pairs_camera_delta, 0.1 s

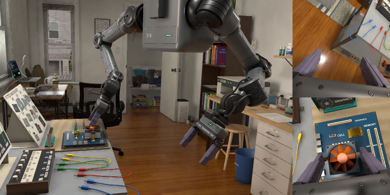R -287 125 1454, -50 86 3, -25 -18 95, 85. L 160 184 931, -62 79 5, -50 -44 74, 94. Camera 517, 3 -98 -18

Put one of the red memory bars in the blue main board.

R: position x=-4 y=-6 z=+8 rotation rx=-0.3 ry=+3.7 rz=-0.8 grip=-40 | L: position x=+0 y=+0 z=+0
